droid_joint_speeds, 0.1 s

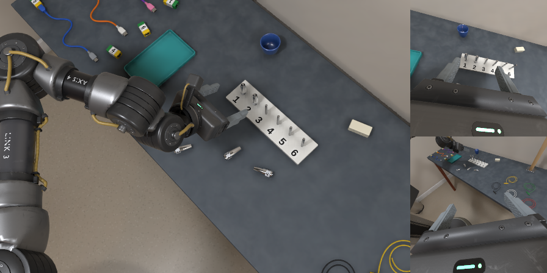R joints 82 34 -52 108 -65 20 -102, 497 -35 323, -4 86 -50, 100 8 5, 110. L joints 94 104 -97 131 -65 -51 -31, 370 659 150, 56 56 -62, 71 -71 0, 80. Torso joints 660. Camera 444 253 1038, -13 34 -93, 99 5 -12

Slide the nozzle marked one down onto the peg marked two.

[0.00, 0.00, 0.00, 0.01, 0.00, 0.00, 0.00, 0.00, -0.01, -0.02, 0.04, 0.03, -0.08, -0.01, 0.09, 0.28, 0.000]
